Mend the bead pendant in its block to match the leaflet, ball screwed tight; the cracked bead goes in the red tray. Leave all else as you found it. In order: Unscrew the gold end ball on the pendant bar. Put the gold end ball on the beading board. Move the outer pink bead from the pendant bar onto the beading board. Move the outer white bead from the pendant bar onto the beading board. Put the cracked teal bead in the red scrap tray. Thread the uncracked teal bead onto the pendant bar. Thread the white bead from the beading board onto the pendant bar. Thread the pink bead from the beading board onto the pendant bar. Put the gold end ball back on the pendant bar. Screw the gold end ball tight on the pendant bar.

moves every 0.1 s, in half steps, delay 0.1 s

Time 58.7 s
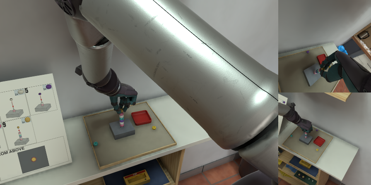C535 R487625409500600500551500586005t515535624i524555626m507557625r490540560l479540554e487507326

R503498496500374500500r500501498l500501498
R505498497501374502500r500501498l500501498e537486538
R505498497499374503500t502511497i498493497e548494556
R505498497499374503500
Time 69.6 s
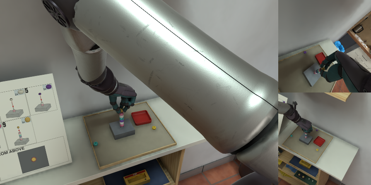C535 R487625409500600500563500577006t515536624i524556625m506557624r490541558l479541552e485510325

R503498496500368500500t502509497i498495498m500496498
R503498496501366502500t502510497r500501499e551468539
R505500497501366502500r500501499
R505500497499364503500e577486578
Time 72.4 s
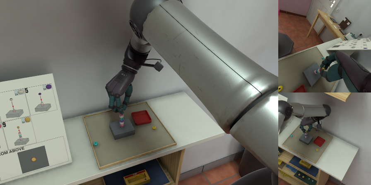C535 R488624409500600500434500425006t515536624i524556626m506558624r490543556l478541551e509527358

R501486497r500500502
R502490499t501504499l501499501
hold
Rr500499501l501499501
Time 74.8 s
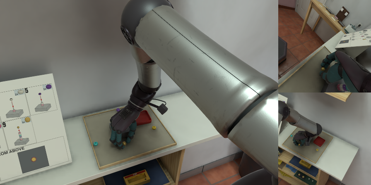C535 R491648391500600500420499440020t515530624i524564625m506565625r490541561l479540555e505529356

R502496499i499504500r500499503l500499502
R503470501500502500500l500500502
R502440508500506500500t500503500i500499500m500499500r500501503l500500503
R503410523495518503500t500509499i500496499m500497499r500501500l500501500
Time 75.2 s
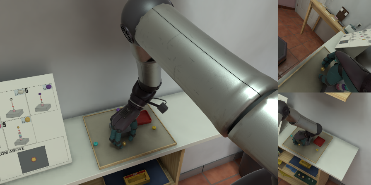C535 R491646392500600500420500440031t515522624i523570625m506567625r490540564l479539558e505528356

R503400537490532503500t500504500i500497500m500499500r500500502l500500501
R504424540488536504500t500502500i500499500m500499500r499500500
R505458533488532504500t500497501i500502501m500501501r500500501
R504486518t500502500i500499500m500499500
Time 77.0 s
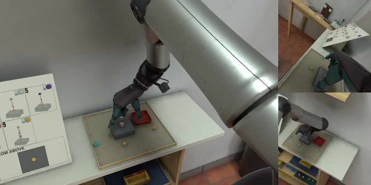C535 R492631399496600493408494461069t515489624i516604624m506543577r490540566l478539559e510519355

Rt500509501i499492501
R503496501498506501500t500513501i499489501
R502492504495516503500t500514501i500487500
R502488508490528503500i500487492
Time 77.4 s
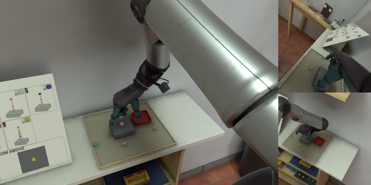C535 R492631399496600492408494462061t515494624i515597625m506543575r490540566l478539559e510519355

R503486510488536504500i500487485
R504484512487540504500i501488484
R504482513487542504500t500499497i501490490
R503482514485544505500t501505493i502490496
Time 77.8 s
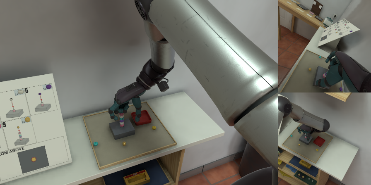C535 R492629401492599487402490480042t515504625i515579611m506543575r490540566l478539559e512518356

R503482514485546505500t501511486i501491499
R502484513485546505500t501511484i501495500
R504482512487544506500t500510488i500497500
R504482512487544504500t500509494
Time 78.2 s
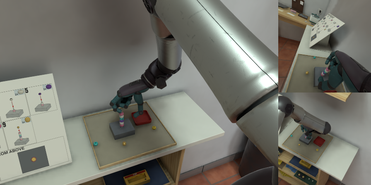C535 R492626403485597481401487508027t516514612i517569608m506543575r490540566l478539559e515515356

R504482512487544504500t501510498i500499500
R504482512487544504500t500500499i501497499m500500499
R504484512487544504500t500495500i500499500
R504486509485544505500t500502500m500501500
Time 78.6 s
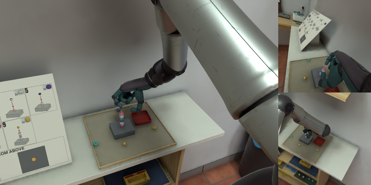C535 R492623405477595478408486535016t517524606i517567608m506543574r490540566l478539559e517511355

R503488510485544505500t500503500m500500501
R504492507485544505500i500501500
R504494507487544504500i500499500
R503494505487544504500t500502499i500497499m500500498r500500499l500501499
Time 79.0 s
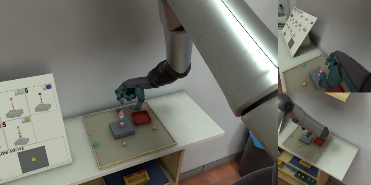C535 R492621407468592477421488560016t517524606i517567608m506543574r490540566l478539559e518508354

R503496505487546504500t501500500i500499500m500501500r499500500l500501500
R503500505485546505500t501501500i500501500
R504502507485544505500t501502500m500500501r500500501
R504510507487544504500t500502500
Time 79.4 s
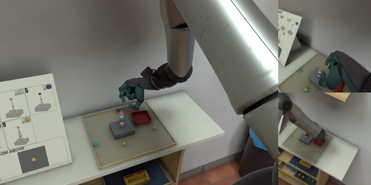C535 R492620409459589479441492580015t517525606i517566608m506544574r490540566l478539559e518505352

R504516504487542504500
R503522501488538504500
R502520499490532503500
R502514499495520503500
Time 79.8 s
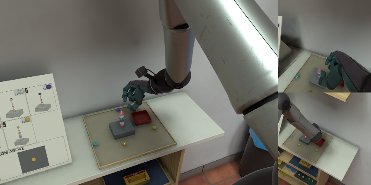C535 R492622410452586483463498593014t517527606i517567608m506543574r490540566l478540559e517505352

hold
hold
R502498499500500500500
hold
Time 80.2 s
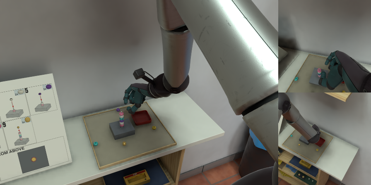C535 R492624410449585485471500596014t517527606i517567608m506543574r490540566l478540559e517505352

hold
R491512496
R483526493
R478534491
R479534493
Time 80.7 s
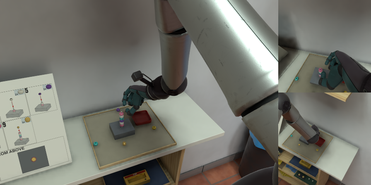C535 R490627410449585485471500596014t517527606i517567608m506543574r490540566l478540559e516507352

R483528493
R487520496t500505500i500495500
R494512496
R496506497
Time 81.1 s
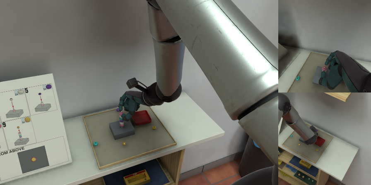C535 R487632409449585485471500596010t517529606i517565608m506543574r490540566l478540559e514511354

Ri500495500
Rt500501500i501495500
Rt500502500i501495500
Rt500499500i500499500
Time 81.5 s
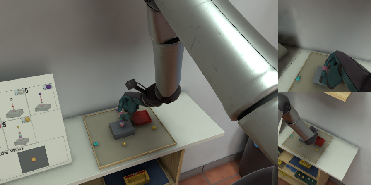C535 R486632409449585485471500596005t517532606i518560608m506543574r490540566l478540559e513511354

Rt500501499i500498498m500500499r500500499
R502498499t501503498i501496497m500500497r500500497l501500497
R502492499i501496498
R502484499t501504499i501496499m500500497r500500497
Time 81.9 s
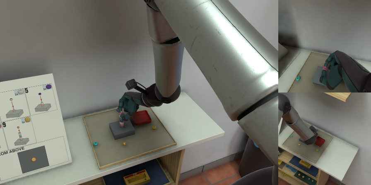C535 R486632409449585485471500596004t518532606i519559607m506543572r490540564l479540558e513511354

R502472499i500495499m500500497r500500497l501500498
R502464499t500504499m500500497l501500498
R502472499t500504498m500500497r500500497l500500498
R501484497
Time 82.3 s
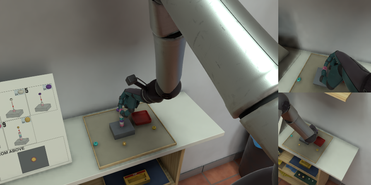C535 R487628409449585485471500596003t518533606i518558608m506543569r490540561l479540555e514508352

Ri501495497m500500497r500500497l500500498
hold
Rm500500497r500501498l500501498
R504498498
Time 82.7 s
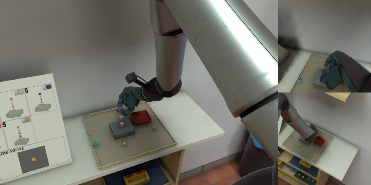C535 R486627408449585485471500596003t518533606i518558608m506543566r491540558l479540553e515507352

R516494492500502500500
R533496481501504497500m500501499r499501499l500501499
R553526471501506497500
R566562463501508497500e498544523
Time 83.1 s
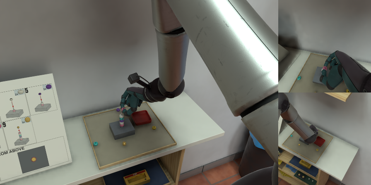C535 R490627407450585486473500596003t518533606i518558608m506544564r490541557l478541552e515506351

R575592458501508497500m500501499r500501499e498572537
R575600458501508497500e500584540
R564594466501508497500
R547584474501508497500
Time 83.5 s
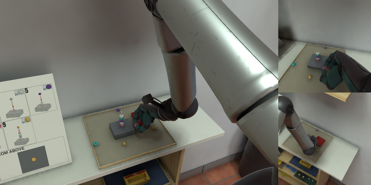C535 R502642400451586488477500597003t518533606i518559608m506545563r490542556l478541551e515515356

R524562486
R512540492t500503499i501496498
R504520498t500501500i500499500
Rt500499500i500501500
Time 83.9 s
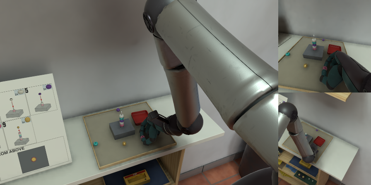C535 R507652398451587490480500598004t518533606i518559608m506545563r490542556l478541551e516526361

Rt500497500i499503500
Rt500495500i499505500
Rt500492500i499509499m500499505r500500503l500499501
Rt499492500i499509499m500498507r500499504l501498505
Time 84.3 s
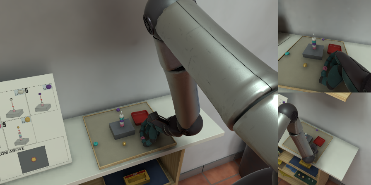C535 R507653398451587490480500598009t518529606i518562608m506545563r490542556l478541551e516527361

Rt499494500i499507499m500499508r500500505l500499504
R499496498t499496500i500501500m500500506r500500504l500499503
R497474499i500498501m500500505r500500503l500500502
R491446504500498500500t499500501
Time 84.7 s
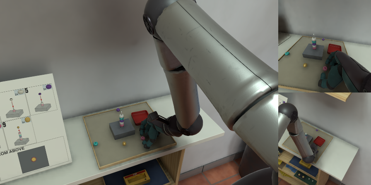C535 R506653398451587490480500598019t517522606i517570607m506544572r490542562l478540556e516527361

R473422522501496502500t500504500r500500502l501500502
R454410538499492503500r500500502e499428471
R442408549498488505500l500500502e498432470
R439412553498488505500t500502500r500499501
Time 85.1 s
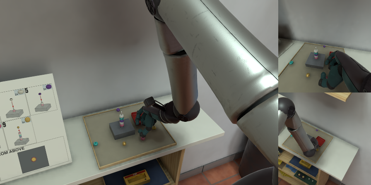C535 R501640402451586488477500597015t517525606i517568608m506543574r490542564l479539558e516517358

R450426543499490503500r500499501
R462444532501494502500l501500501
R479468517501496502500r500499501
hold
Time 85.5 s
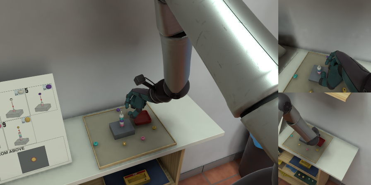C535 R492628409450585485472500596014t517527606i517568608m506543574r490541565l479539559e516508353

hold
R502498499
hold
R499500498
R493512495
R484526495
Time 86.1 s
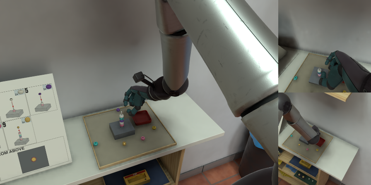C535 R492627410450585485471500596014t517527606i517568608m506543574r490540566l479539560e517507353

R480534492
R479534493
R483528493
R488520495t501505500i501495500
